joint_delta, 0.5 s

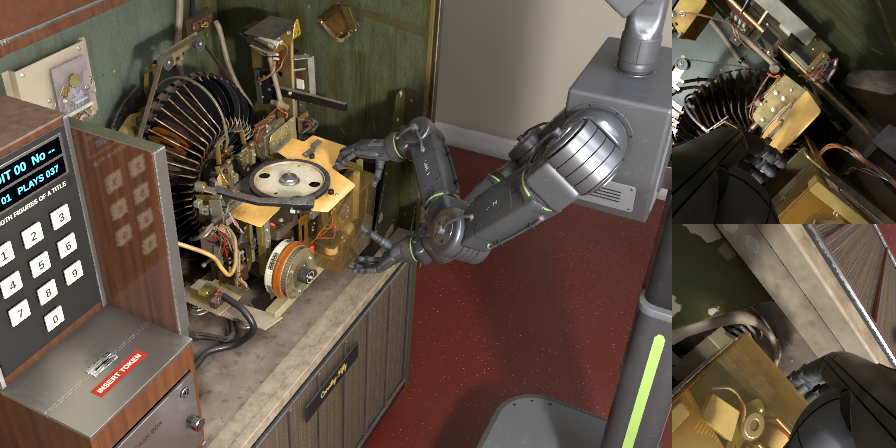R joints 35 6 -87 53 -48 -43 -66, 577 2 97, 95 20 24, 23 5 -97, 81, tips 13 -10 103, 18 89 104, 3 90 105, -11 90 102, -24 88 86. L joints 36 -1 -51 83 -22 -74 53, 601 -39 268, 36 9 -93, -93 -1 -36, 75, tips 13 5 104, 18 -82 105, 3 -83 106, -10 -83 102, -23 -82 89. Torso joints 745. Camera -134 1374 1221, 40 -72 -57, -87 -49 0

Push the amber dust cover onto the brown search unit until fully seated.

R511496504489508512495500t500500500i500499501r500500500 L415584459700423442521506t500506499i500493499m500493500r500493500l500494497
